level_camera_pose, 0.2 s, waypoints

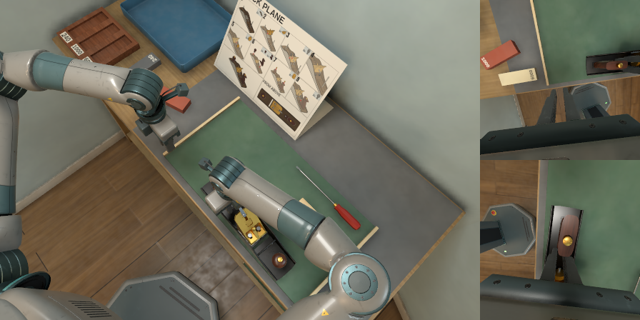R -26 969 270, 1 100 0, 77 -1 63, 15. L -206 850 416, 0 100 0, 66 0 -75, 17. Base. Camera 1012, 0 92 40, 100 0 0
R494742317501600500577499563015 L449713354500600500566500425017 B500500500

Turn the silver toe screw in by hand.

R496742315500600500577500563014 L448713354500600500566500425017
